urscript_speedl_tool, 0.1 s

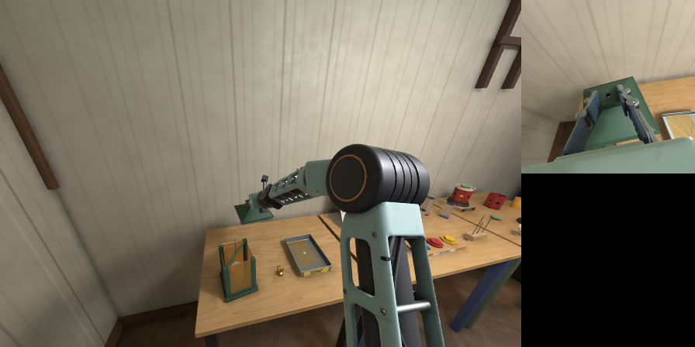R -35 436 718, -28 55 79, 94 0 34, 39. Base. Camera 783, 0 37 93, 100 0 0

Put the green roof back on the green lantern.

speedl(in_tool([0.042, -0.139, -0.199, 0.00, 0.00, 0.00]), a=5)
rq_move(200)
set_base([0.000, 0.000, 0.00])
